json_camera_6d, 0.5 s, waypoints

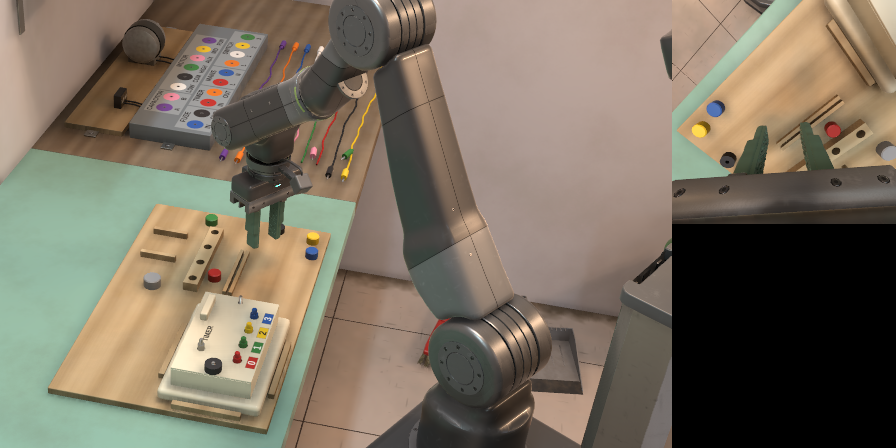R -117 18 1781, -9 83 55, -73 33 -61, 35. Base. Camera 1107, 8 -83 -56
{"arm": {"position": [-0.117, 0.018, 1.781], "rotation": [0.682, 0.453, -0.574, -0.726, 0.327, -0.606], "gripper": 0.035}, "base": [0.000, 0.000, 0.000]}

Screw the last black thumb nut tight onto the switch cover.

{"arm": {"position": [-0.097, -0.027, 1.901], "rotation": [0.969, 0.195, -0.149, -0.232, 0.527, -0.818], "gripper": 0.035}, "base": [0.000, 0.000, 0.000]}
